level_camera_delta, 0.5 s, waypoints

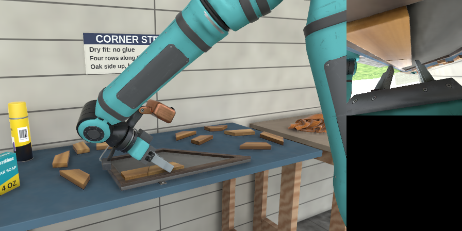R -32 290 742, 69 63 35, -45 -1 89, 58. Camera 325, 0 20 98, 100 1 0

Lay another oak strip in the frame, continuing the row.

R500479501
